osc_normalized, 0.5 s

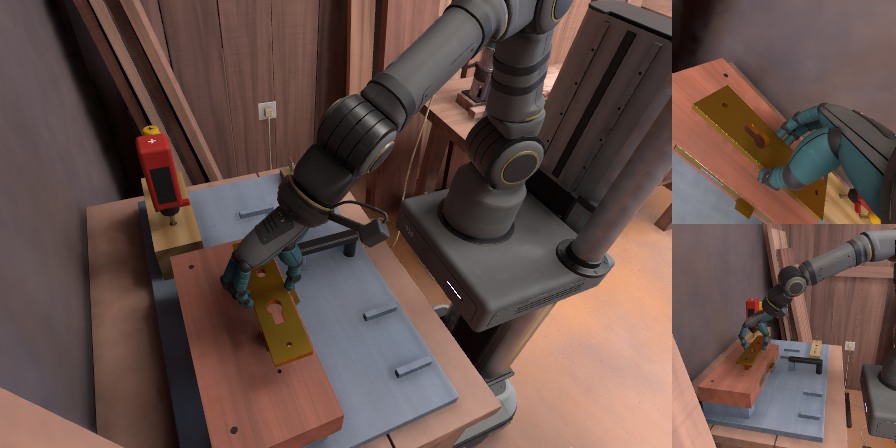R 515 123 1004, -1 -1 -100, 100 1 -1, 40, tips 13 12 104, 20 65 106, 5 65 105. Base. Camera 590 432 1420, -33 -64 -69, -92 40 7

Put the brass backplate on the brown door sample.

[0.038, 0.001, -0.020, 0.000, 0.000, 0.000, 0.38, 0.000, 0.000, 0.000, 0.000, 0.000, 0.000, 0.000, 0.000, 0.000, 0.000, 0.000, 0.000]
